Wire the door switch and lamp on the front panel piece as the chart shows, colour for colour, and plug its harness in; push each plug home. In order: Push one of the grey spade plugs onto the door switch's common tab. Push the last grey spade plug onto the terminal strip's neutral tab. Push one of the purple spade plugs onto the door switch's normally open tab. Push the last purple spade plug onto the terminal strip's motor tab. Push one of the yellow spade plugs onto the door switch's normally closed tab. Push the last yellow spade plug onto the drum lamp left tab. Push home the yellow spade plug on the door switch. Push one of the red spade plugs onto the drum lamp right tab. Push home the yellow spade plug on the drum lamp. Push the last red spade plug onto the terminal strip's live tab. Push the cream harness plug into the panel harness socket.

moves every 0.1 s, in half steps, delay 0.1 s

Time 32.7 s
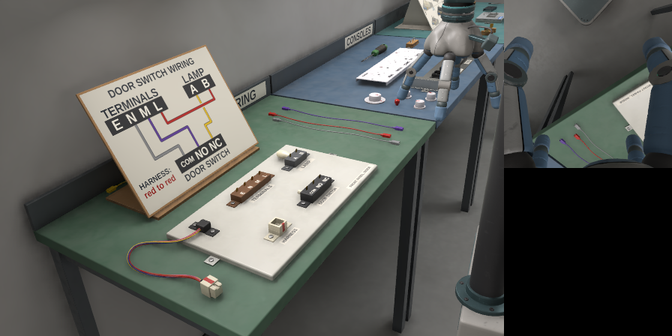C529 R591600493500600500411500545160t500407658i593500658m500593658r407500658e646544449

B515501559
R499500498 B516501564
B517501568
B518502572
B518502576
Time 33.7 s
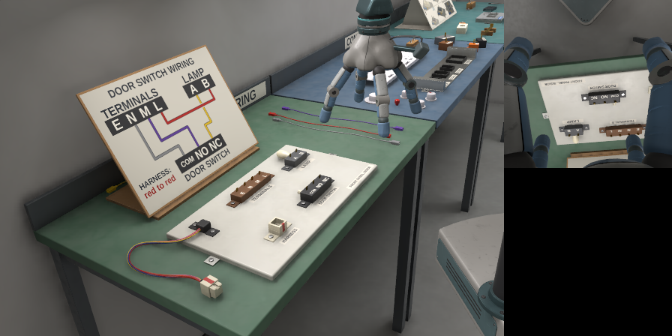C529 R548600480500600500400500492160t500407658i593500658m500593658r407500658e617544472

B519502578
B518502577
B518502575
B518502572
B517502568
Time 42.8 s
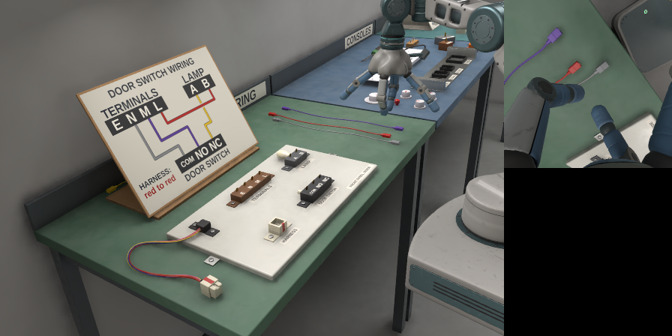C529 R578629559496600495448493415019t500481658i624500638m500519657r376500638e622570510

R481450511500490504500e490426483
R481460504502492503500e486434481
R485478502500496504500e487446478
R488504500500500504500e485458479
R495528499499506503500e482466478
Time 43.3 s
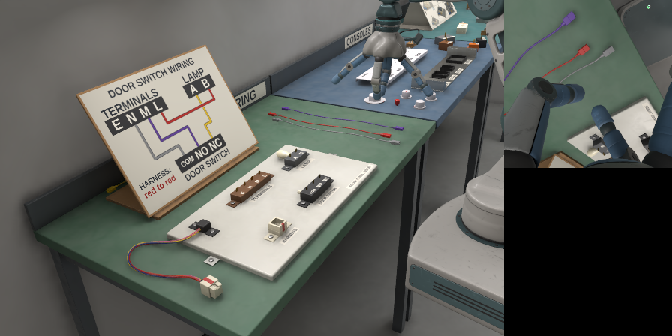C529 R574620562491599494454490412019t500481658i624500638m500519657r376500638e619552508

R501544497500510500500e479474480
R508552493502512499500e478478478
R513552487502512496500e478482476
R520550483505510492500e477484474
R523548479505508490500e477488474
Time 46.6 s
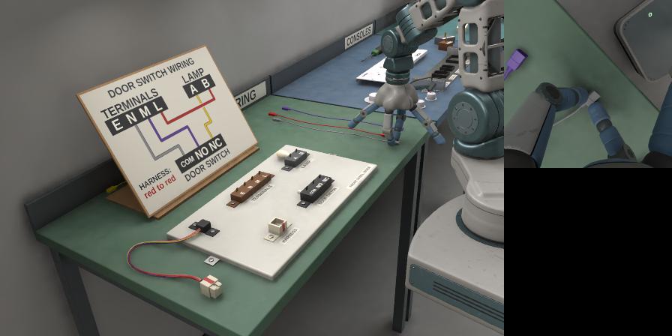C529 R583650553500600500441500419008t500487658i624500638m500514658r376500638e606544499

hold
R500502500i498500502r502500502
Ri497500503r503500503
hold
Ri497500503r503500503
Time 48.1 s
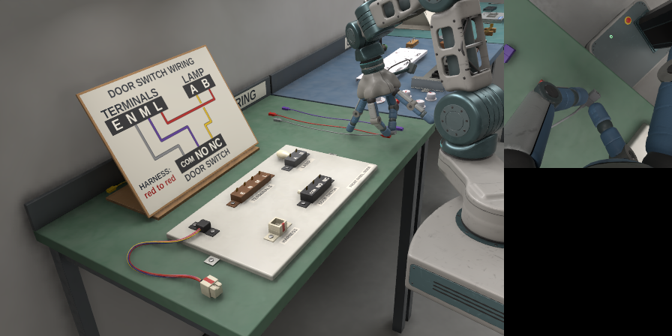C529 R577640548525594479432502426008t500487658i620500642m500514657r380500642e592546506

R434478442492536486500
R435484439495538491500
R434490437497538495500
R434494437500538496500
R434496437500540496500
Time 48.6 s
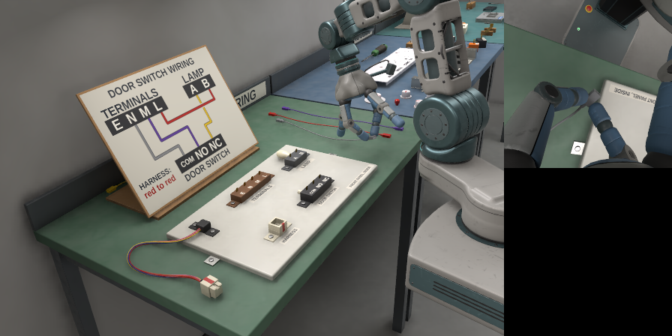C529 R560636532525590465412506453008t500487658i620500642m500514657r380500642e581545502

R435496434498540497500
R435498434498538497500
R434498437499538498500
R434496437499540498500
R436496436501540497500
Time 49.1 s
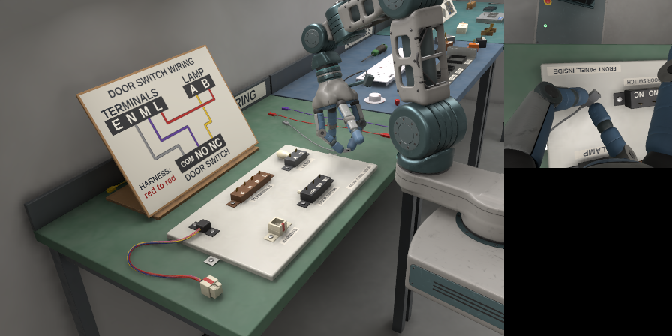C529 R542635514515590458401510487008t500487658i620500642m500514657r380500642e569544491

R436500436509544495500
R440502440517550494500
R455506453519554493500
R471510468517552494500
R483510484511544495500
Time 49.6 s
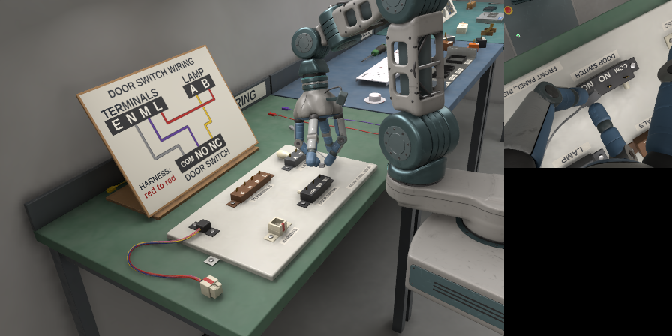C529 R527636500502594465406514532008t500487658i620500642m500514657r380500642e565543475

R490508492508536498500
R495508496503524498500
R498504497502514499500e496500486
R499502498
R499500498500502500500
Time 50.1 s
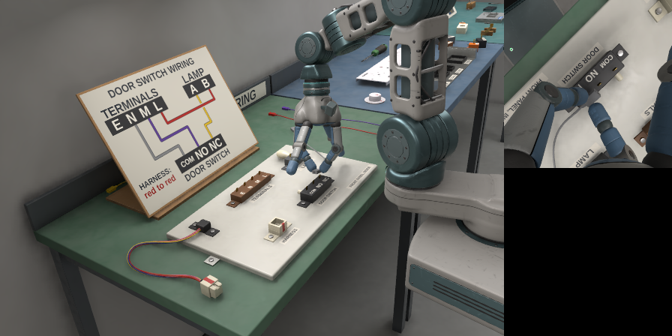C529 R525638498497595471417514555008t500487658i620500642m500514657r380500642e565543468

hold
hold
R499504503
R499508503
R499510503
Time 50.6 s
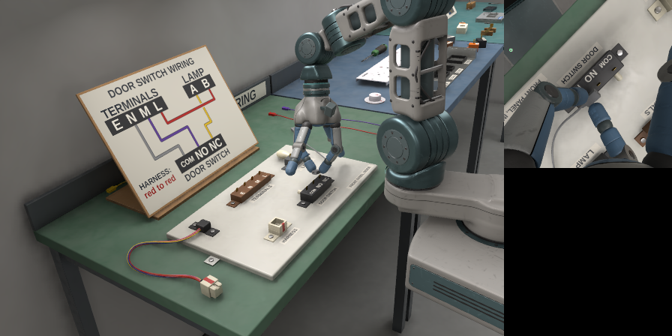C529 R524638498497595470418514555008t500487658i620500642m500514657r380500642e565543468

R500510500
R501510502
R501510502
R502510499
R502508499
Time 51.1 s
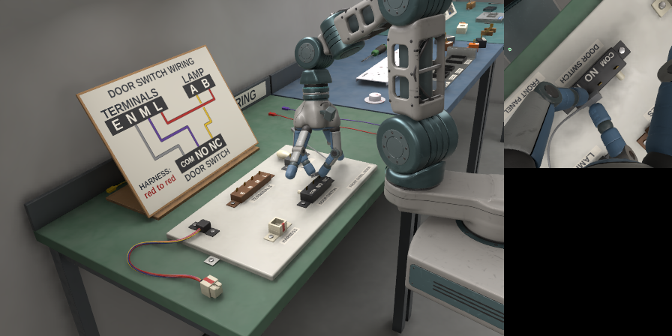C529 R524641498496595470418514555009t500487657i620500642m500515658r380500642e564543469

R502508499
R502508499
R502506499
R502502499
hold
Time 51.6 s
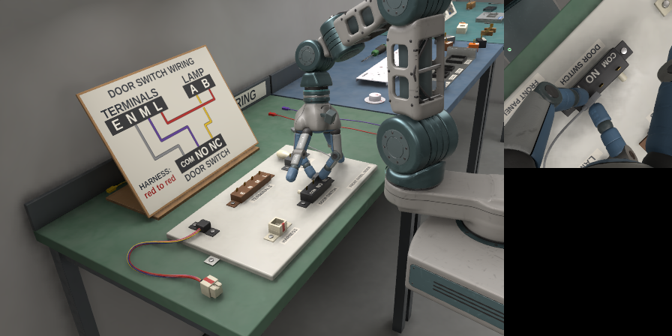C529 R525642498496595470418514555008t500488657i620500642m500515657r380500642e564543469

hold
hold
hold
hold
hold
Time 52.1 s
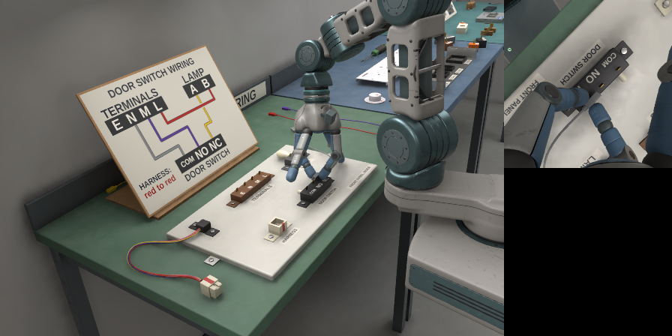C529 R525642498496595470418514555008t500488657i620500642m500515657r380500642e564543469

hold
hold
hold
R501490497505492501500
R502478496508482502500
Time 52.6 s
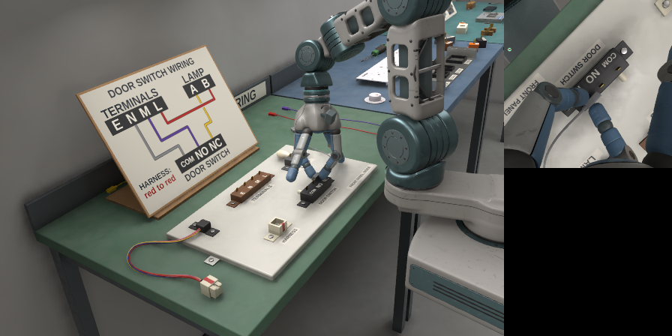C529 R525642498497596471417514555008t500488657i620500642m500515657r380500642e564543469

R502480492512468504500
R502490492514458508500
R504496491515454510500
R505498490515456510500
R503502493509472506500
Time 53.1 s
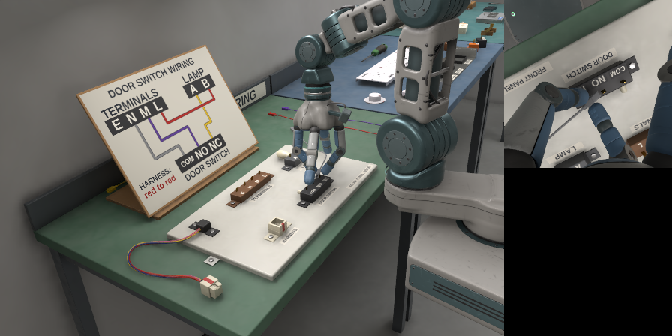C529 R526639496498599483402502521007t500488657i620500642m500514657r380500642e570542459

R501508497
R499512503
R500510500
R500508500
R500508500
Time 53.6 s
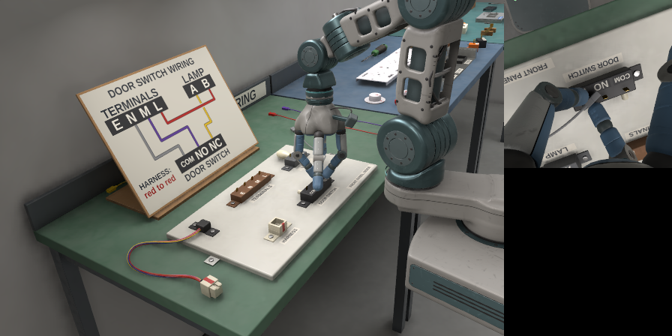C529 R526641496498599484401500517007t500488657i620500642m500514657r380500642e570542460

R500506500
hold
hold
hold
hold
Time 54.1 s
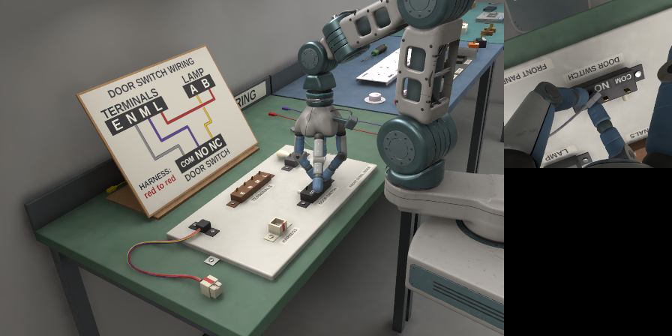C529 R526642496498599484401500517006t500488657i620500642m500513657r380500642e570542460

R499490498503500501500
R498480497504504500500t500501499m500497499
R492480491514516496500i499500501r501500501
R485488483525530492500t500502499
R481494476533540489500i498500501m500497499r502500501
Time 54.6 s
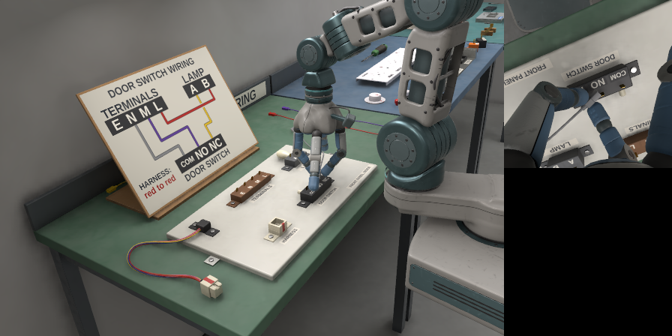C529 R525638495498600491403501525005t500488657i620500642m500512657r380500642e572543456

R480498475537542487500i498500501r502500501
R480502479531538486500i498500501r502500501
R482502483525530487500i495500504r505500504
R488500488517520490500
R493500492512512493500
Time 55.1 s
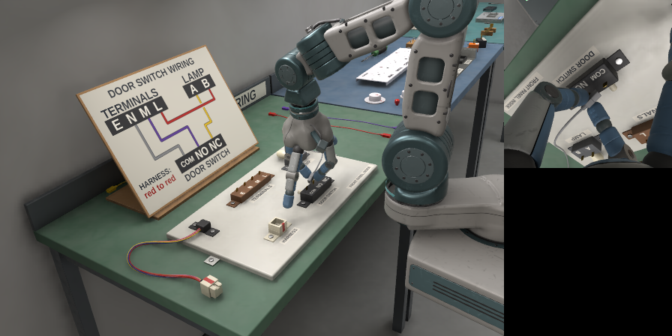C529 R520638490511598517417500555005t500488657i616500645m500512657r384500645e569543447

R496500498505506497500
R499500498502502499500
hold
R500500500
hold
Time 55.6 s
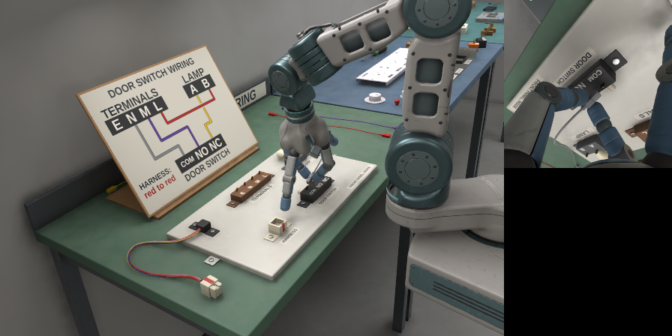C529 R520638489514597520419500559005t500488657i613500647m500512657r387500647e566542446

hold
hold
hold
hold
hold
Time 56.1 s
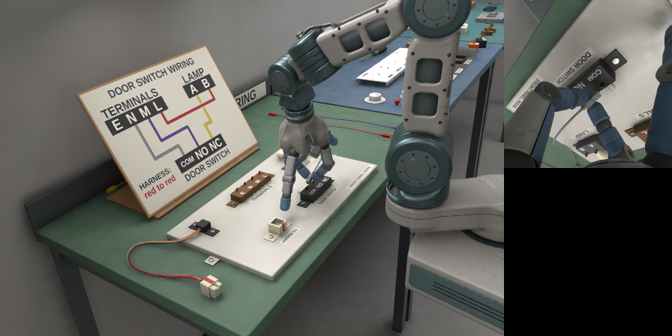C529 R520638489514597520419500559005t500488657i613500647m500512657r387500647e566542446

hold
R502502499
R501504497
R499504494
R496504493
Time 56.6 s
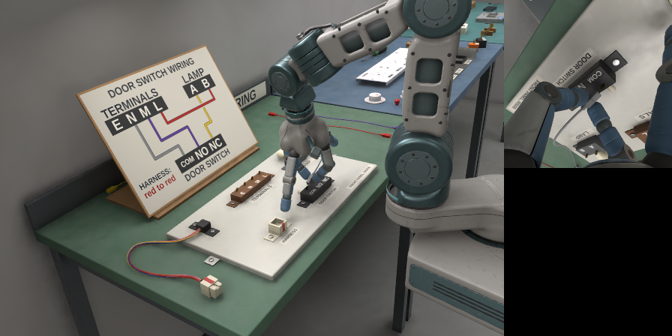C529 R520639489514597520419500559005t500488657i613500647m500512657r387500647e566542446

R494500494495500503500
R493496492490500506500
R495494491488500507500
R495494491489500509500
R493496492489500509500
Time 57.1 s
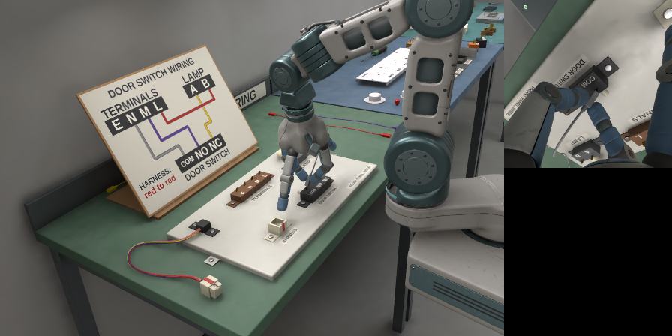C529 R518638487510599513419500558005t500488657i613500647m500512657r387500647e567542446

R493498492488500507500
R493500492488500507500
R495502491489500509500
R496504493489500509500
R496504493490500506500
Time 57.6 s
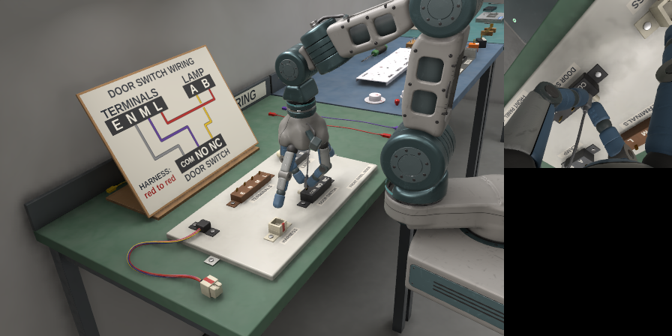C529 R516638484502600504419500559005t500488657i613500647m500512657r387500647e569543446

R498504497493500504500
hold
hold
hold
hold
